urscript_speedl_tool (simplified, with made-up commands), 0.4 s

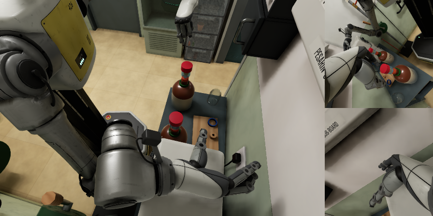R 137 345 109, 63 37 69, 73 3 -68, 104, tips 9 -10 133, 25 112 135, 7 113 135, -11 113 131. L 97 416 621, 26 95 -17, 47 3 88, 32, tips 13 -17 134, 16 -85 136, 7 -47 81, -11 -43 71. Base. Camera 1474, -1 85 53, 100 2 0

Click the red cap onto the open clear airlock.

right: speedl(in_tool([0.000, 0.000, 0.000, 0.00, 0.00, 0.00]), a=5)
right: rq_move(0)
right: set_thumb([0.000, 0.000, 0.000])
right: set_index([0.000, 0.000, 0.000])
right: set_middle([0.000, 0.000, 0.000])
right: set_ring([0.000, 0.000, 0.000])
left: speedl(in_tool([0.025, 0.052, -0.021, 0.00, 0.00, 0.00]), a=5)
left: rq_move(128)
left: set_thumb([-0.002, 0.023, 0.000])
left: set_index([0.000, -0.021, 0.000])
left: set_middle([0.000, 0.000, 0.000])
left: set_ring([0.000, 0.000, 0.000])
set_base([0.000, 0.000, 0.000])
